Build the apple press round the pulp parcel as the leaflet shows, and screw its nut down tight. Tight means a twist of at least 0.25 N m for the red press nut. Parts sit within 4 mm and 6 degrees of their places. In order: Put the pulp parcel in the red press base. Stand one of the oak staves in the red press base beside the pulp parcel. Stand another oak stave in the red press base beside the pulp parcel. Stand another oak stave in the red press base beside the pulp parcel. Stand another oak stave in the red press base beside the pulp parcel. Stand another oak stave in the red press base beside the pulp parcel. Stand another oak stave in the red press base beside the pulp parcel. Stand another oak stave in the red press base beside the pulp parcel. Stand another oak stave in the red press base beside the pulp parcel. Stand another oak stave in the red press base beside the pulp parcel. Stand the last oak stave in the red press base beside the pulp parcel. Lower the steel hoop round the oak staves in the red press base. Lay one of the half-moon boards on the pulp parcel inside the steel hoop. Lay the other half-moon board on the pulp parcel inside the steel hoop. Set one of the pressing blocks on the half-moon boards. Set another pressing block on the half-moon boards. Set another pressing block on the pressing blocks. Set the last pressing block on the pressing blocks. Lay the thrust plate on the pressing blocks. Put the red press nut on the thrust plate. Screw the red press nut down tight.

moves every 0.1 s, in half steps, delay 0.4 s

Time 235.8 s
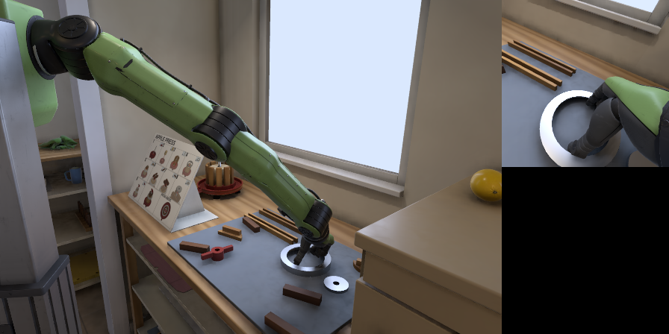C516 R540624452476595521568501573051t518504625i515596627m506544574r490540566e486530414

Rt499471493i501533483
Rt499470492
Rt499469491i501533482
Rt500467490
Rt498467490
Rt496466489
Rt495465488
Rt494465487i500533482
Rt497464487
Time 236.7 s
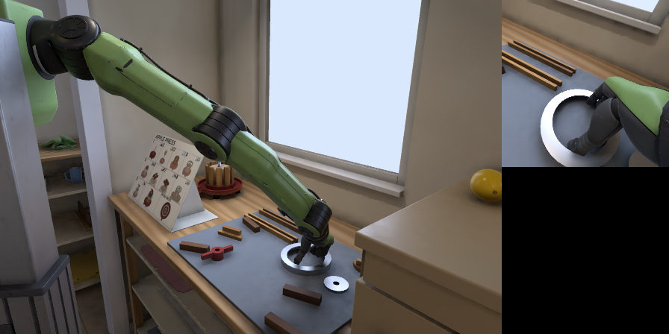C516 R540624452476595521568501573050t519506626i515598626m506544574r490540566e486530414

Rt499462486
Rt495462485
Rt499460483i501534482
Rt500459482i502534482
Rt501459482
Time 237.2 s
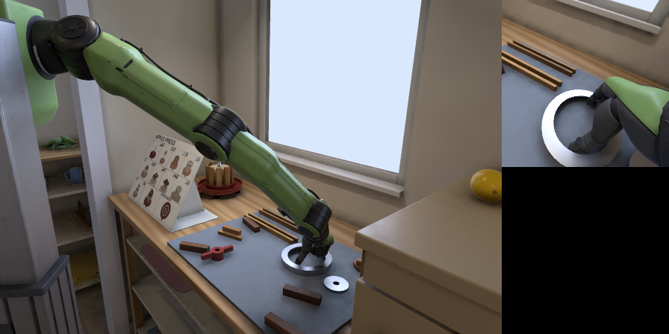C516 R540624453476595521568501573052t516504626i514598626m506544574r490540566e486530414

hold
Rt501460482i502534482
R500494500500498500500
R501480502500490500500i502534482
R502466511500482500500t501461483
R505454536499478498500t500461483
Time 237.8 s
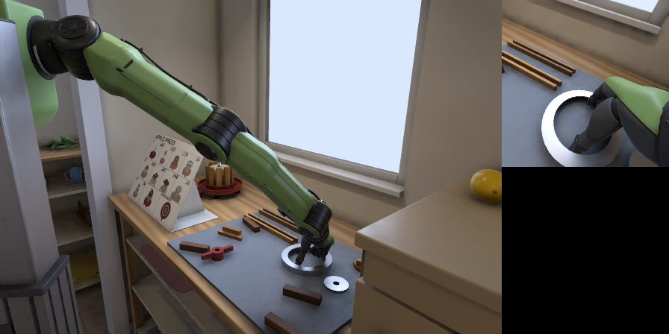C516 R540624452476595521568501573053t514502626i515597626m506544574r490540566e485530414

R504452567497482499500
R500462592495492499500t501462484
R493472603494502497500
R488476606495508496500
R479474604496510498500i502534482
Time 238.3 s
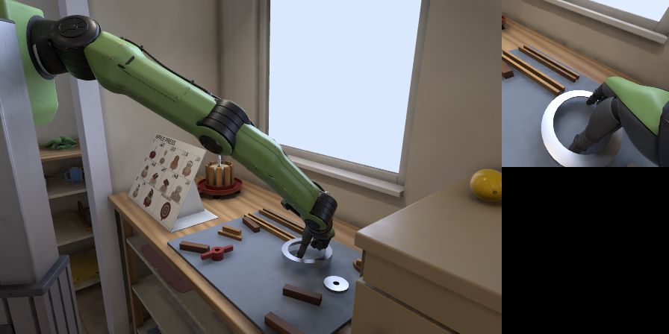C516 R541619455474595519560501580053t515502627i515597626m506544574r490540566e488526416

R468472601496510498500t501462484
R460470599495510496500
R450470594496508498500
R440472588496508498500t502462484
R431474581498510497500i501534482
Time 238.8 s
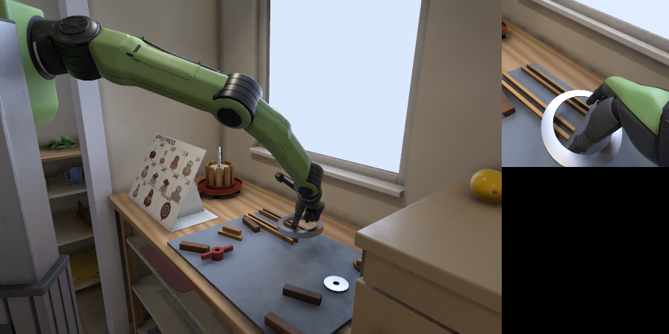C516 R539611481476596514561503579053t515503627i515597626m506544574r490540566e495513424

R423474575499510498500
R419474568501508497500
R413472562504508495500i500534482
R413468557508510493500
R417458552513510490500
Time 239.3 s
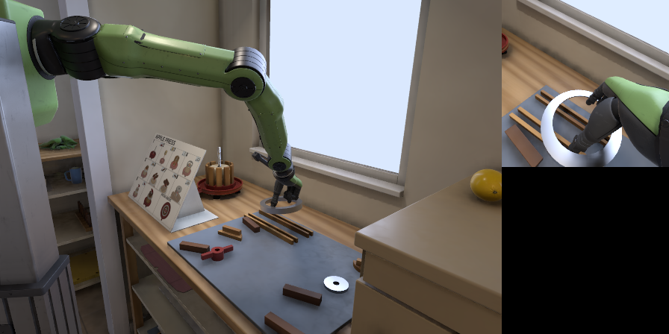C516 R525604504480597513568504574053t516502627i516597626m506544574r490540566e498500438

R431442552519510485500
R451428551523512480500t502462485
R478420545525514479500
R500418539525518479500i501534482
R517420534522520478500t501461484
